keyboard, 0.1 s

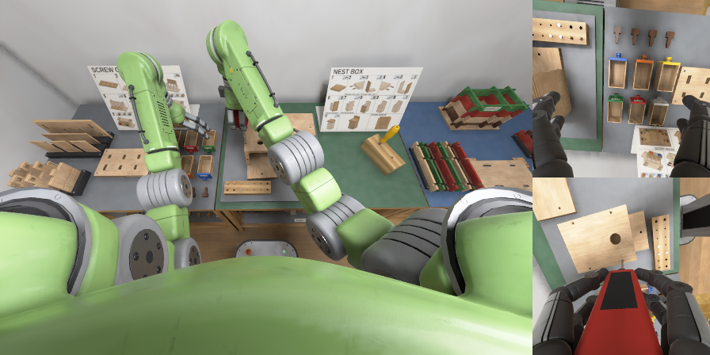R -89 498 458, 1 100 2, -16 2 -99, 34, tips 19 -24 146, 18 26 145, -18 27 146, -18 -23 145. L -310 542 428, 1 100 0, -100 1 -6, 126, tips 18 89 137, 18 -89 137, -18 -89 137, -18 89 136. Base. Head 0 65. Camera 786, 0 91 42, 100 0 0

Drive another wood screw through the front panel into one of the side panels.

R> x15 L> x1
